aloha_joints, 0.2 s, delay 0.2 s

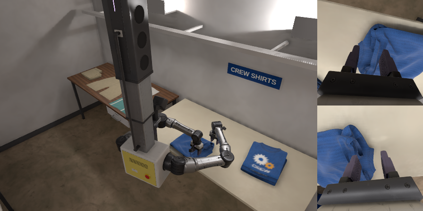R joints 71 45 -65 86 76 -101 -128, 590 -314 114, 0 0 -100, -27 -96 0, 46. L joints 95 -16 -100 79 97 -80 78, 401 -220 114, 0 0 -100, 28 96 0, 46. Torso joints 253. Base. Camera -914 -742 1529, 70 46 -55, 51 -86 -7
[1.664, -0.276, -1.739, 1.380, 1.693, -1.399, 1.356, 0.49, 1.248, 0.789, -1.127, 1.499, 1.328, -1.758, -2.228, 0.49, 0.253, 0.000, 0.000, 0.000]

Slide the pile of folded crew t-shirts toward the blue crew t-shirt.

[1.665, -0.276, -1.738, 1.380, 1.694, -1.400, 1.355, 0.49, 1.249, 0.888, -1.105, 1.507, 1.353, -1.764, -1.981, 0.61, 0.252, 0.000, 0.000, -0.001]
